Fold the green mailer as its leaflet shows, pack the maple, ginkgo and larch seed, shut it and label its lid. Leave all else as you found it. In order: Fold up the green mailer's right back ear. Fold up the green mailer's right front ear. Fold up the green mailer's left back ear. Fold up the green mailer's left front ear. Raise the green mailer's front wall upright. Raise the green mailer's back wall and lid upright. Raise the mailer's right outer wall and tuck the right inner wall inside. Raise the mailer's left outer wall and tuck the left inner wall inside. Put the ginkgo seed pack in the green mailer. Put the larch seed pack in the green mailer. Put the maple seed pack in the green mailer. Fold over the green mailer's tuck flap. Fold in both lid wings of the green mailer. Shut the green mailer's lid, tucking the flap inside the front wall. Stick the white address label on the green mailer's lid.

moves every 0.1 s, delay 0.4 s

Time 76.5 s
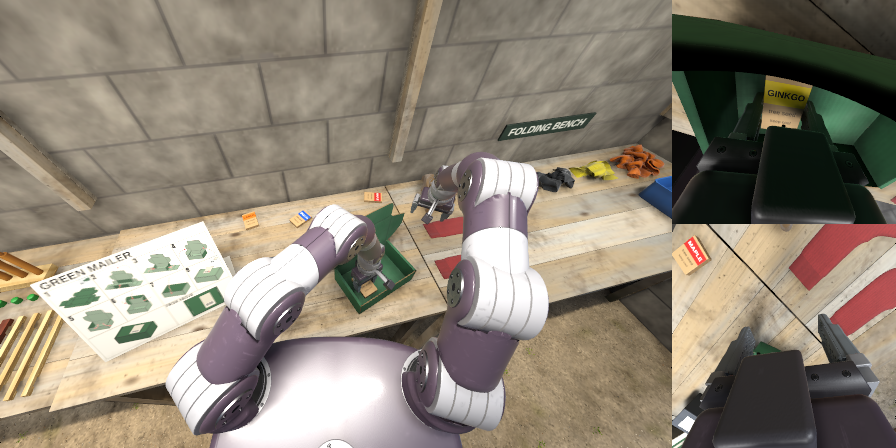C551 R579666393511595531593501464092e559573321 L522711341500600500585500553068e498594314 E500551

R499499498 L493447495
L479460488500503500500
L464475480500506500500
L454486475499507501500
L451491473499506501503
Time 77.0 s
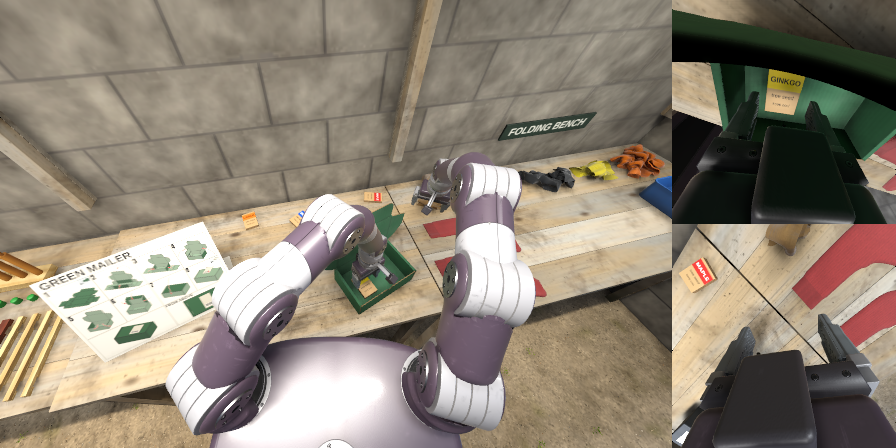C551 R581667399512594532593500464092e559575323 L522694341500600500585499553068e493577309 E500551

L450493471499506501500
L450494471500505501500
L450494472500504501500
L450494475
L448495486499500501500
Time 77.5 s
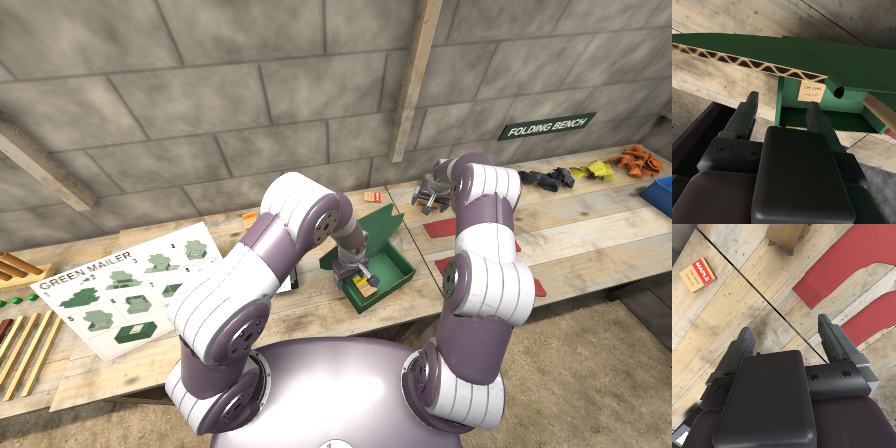C551 R581667399512594532593500464092e560575323 L502683331501600500590499544071e481563303 E500551

L448496499499497501500
L454497518500496501500
L461498534500496501503
L466500543501497501500
L470502546502499501500
